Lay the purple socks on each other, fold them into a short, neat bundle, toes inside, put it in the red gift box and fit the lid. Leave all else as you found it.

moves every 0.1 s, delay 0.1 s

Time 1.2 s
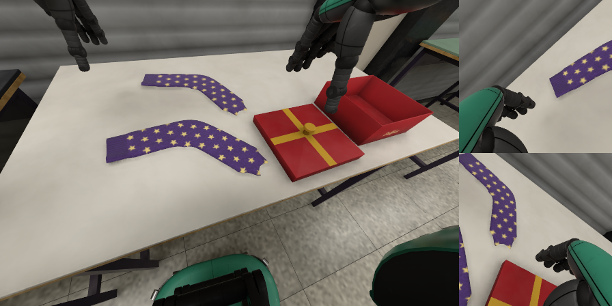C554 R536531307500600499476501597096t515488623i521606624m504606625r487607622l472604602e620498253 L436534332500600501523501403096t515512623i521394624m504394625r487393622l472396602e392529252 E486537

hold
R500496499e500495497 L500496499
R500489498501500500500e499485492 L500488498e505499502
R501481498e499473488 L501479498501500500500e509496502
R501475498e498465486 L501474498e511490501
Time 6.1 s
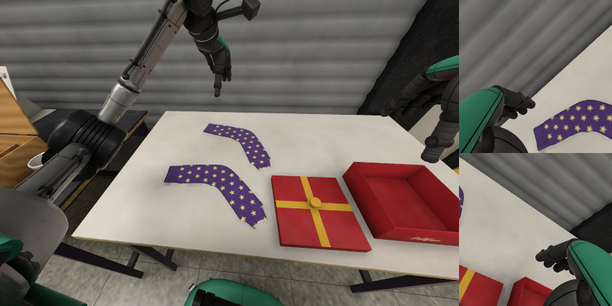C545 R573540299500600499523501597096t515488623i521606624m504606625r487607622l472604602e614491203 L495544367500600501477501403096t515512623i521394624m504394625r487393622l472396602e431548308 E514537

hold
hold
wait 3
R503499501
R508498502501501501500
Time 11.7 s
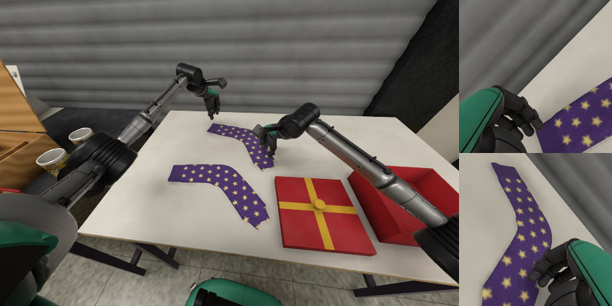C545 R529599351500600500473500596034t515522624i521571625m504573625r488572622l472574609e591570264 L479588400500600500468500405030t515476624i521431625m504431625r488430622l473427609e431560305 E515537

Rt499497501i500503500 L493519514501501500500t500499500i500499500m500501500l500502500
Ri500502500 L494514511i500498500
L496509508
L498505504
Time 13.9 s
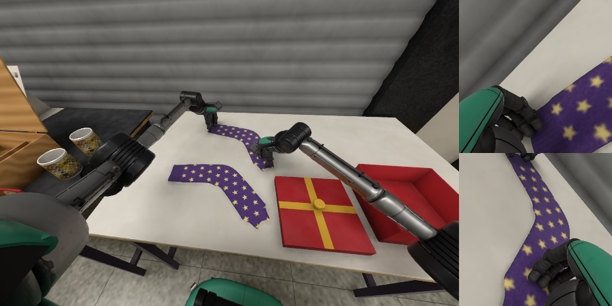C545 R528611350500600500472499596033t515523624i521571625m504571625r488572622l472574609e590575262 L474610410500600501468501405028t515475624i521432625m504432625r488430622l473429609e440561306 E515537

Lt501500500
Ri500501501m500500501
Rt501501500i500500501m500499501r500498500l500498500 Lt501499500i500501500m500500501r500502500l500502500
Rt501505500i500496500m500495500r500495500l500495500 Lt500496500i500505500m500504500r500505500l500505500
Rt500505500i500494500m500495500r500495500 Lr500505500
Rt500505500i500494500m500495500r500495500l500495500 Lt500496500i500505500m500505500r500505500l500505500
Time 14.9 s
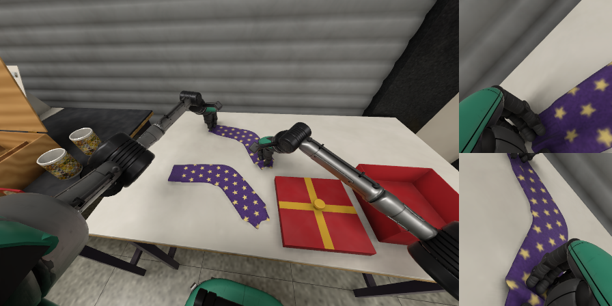C545 R527611350499600501472499596017t515530624i521562626m504562625r488562622l472564609e590575262 L474610409501600501468501405014t515469624i521440625m504439625r488440622l472438609e440561306 E515537

Rt500504500i500494500m500495500r500495500l501495500 Lt499496500i500505500m500504501r500505500l500505500
Rt500505500i500494500m500495500r500495500l500495500 Lt499496500i500505500m500504501r500505500l500505500
Rt500505500i500494500m500495500r500494500l500495500 Lt500495500i500505500m500504500r500505500l500505500
Rt500505500i500494500m500495500r500494500l500495500 Lt500495500i500505500m500505500r500505500l500505500
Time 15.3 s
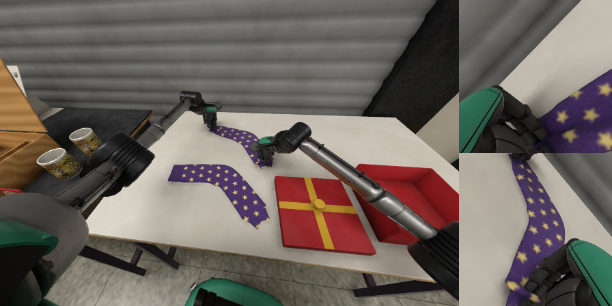C545 R527611350499600501472499596006t515535625i521555626m504556625r488556622l472558609e590575262 L474610409501600500468501405004t515465624i521446625m504445625r488446622l472444609e440561306 E515537

Rt500505500i500494499m500495500r500494500l500495500 Lt500495500i500505499m500504500r500506500l500505500
Rt500506500i500494499m500495500r500494500l500495500 Lt500494499i500505498m500504500l500504500
Rt500507500m500494500l500495500 Lt500495499m500505500
Rt500507498m500498499 L499506500t500497499i499501500m500505500
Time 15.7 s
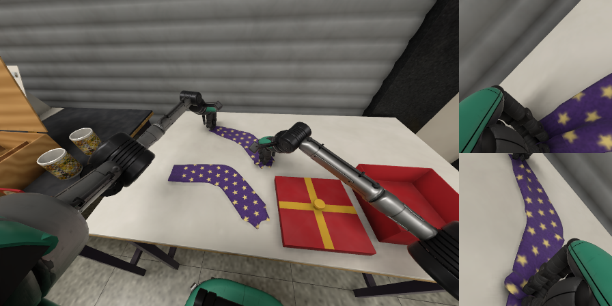C545 R527610350499600501472499596000t515537626i521551626m504552626r487548622l472552609e590575262 L474610409500600500468500405000t515463625i522449626m504449625r488452622l472450609e440561306 E515537

Rt501520493i499489496m500495497 Lt500492498i499503499m500501499
Rt503531486i498482492m501491495 Lt502480493i499509497m500503498
Rt504536483i498480491m501490495 Lt503468486i498515493m500506496
R501505500 Lt504465483i498518491m501508495
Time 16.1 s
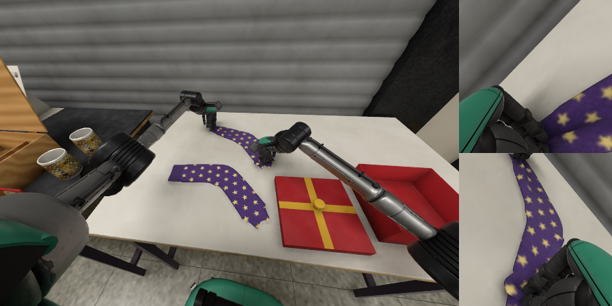C545 R527611350500600500472500596000t515539625i521550626m504550625r488547622l472549609e590575262 L474610409500600500468500405000t515462625i521449626m504450625r488453622l472451609e440561307 E515537

Rt504535483 Lm501508496
R501499500 L498500500
R500492500499500499500 L498493499i499519492
R498481499 L497482498
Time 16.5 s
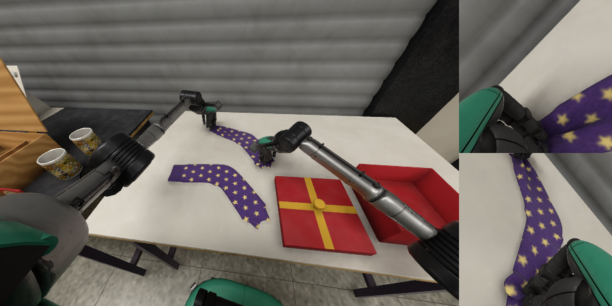C545 R528610349500600500472500596000t515539625i521551626m504550625r488547622l472549609e590575261 L473610409500600500468500405000t514461625i521448626m504450625r488453622l472451609e440561306 E515537

R496471498 L496472497
R493468494 L493467494500500501500
R490468491 L490468491
R488472490 L489472490499500500500
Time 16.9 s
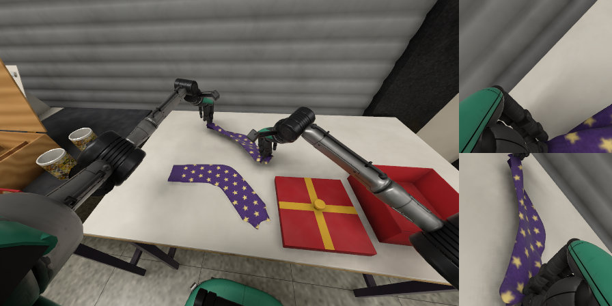C545 R526598347501600500472501596000t515540625i521551626m504549625r488547622l472549609e590572264 L471598407499600500468500405000t514461625i521448626m504450625r488453622l472451609e435560306 E515537

R488476491 L489477490
R490481492 L490481491
R492485493 L492485493
R495491496 L496491496
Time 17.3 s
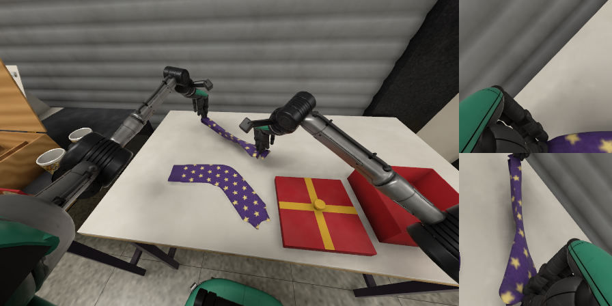C545 R521589343501600499472501596000t515540625i521551626m504549625r488547622l472549609e589569266 L467589403499600499468499405000t514461625i521448626m504450625r488453622l472451609e428559304 E515537

hold
hold
L500500500
R500500499
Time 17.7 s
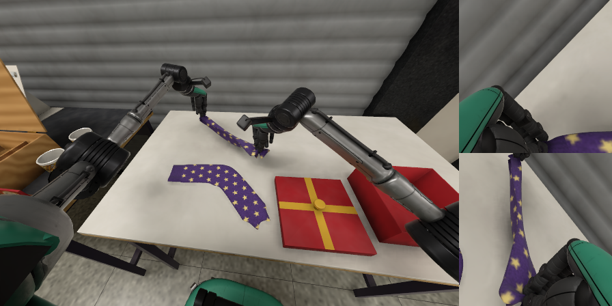C545 R520587343501600499472501596000t515540625i521551626m504549625r488547622l472549609e588568267 L466587402499600499468499405000t514461625i521448626m504450625r488453622l472451609e427559304 E515537

hold
hold
hold
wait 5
R501499491500496500500 L496499487500498500500
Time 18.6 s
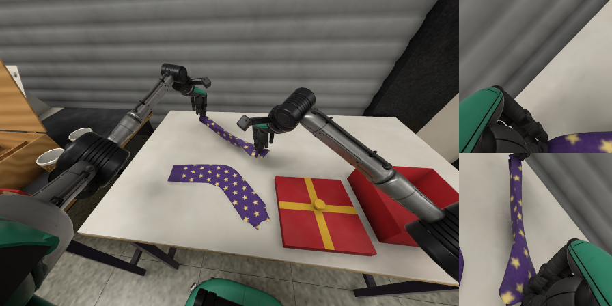C545 R520587343501600499472501596000t515540625i521551626m504549625r488547622l472549609e588568267 L466587402499600499468499405000t514461625i521448626m504450625r488453622l472451609e427559304 E515537

R501498481500493500500 L492498474500495500500
R502497473500491501500e517501487 L489497465501493500500
R502497469500489501500 L489497460500492500500
R502498467500488501500 L488497457499492500500e465505477
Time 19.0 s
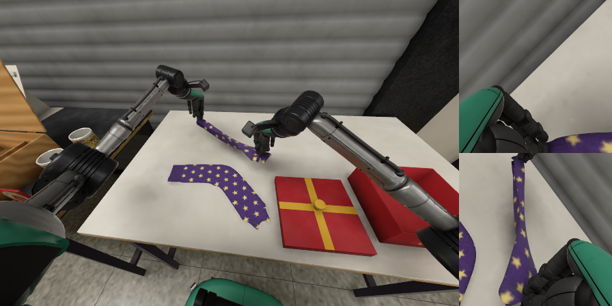C545 R521587336500600500463500593000t515540625i521551626m504549625r488547622l472549609e593569263 L463587393499600500474500403000t514461625i521448626m504450625r488453622l472451609e418563298 E515537

R502498468499489500500 L488497457499492500500e465501477
R500502470499490500500 L488497457500491500500
R497506472499492500500 L488498457499491500500
R494512474500495500500 L487499457499492500500
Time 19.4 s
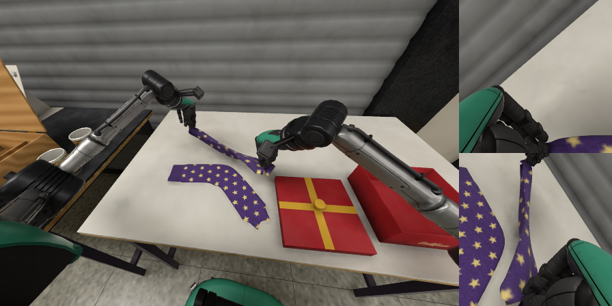C545 R522586322500600500449500586000t514540625i521551626m504550625r488547622l472549609e600570256 L459585374500600501486501401000t514460625i521448626m504450625r488453622l472451609e403564288 E515537

R490518477 L487502458499493500500t505467484
R488522478499499500500 L485512462499495500500
R488523479 L484522467
R488523479 L484528470499499500500t505467484
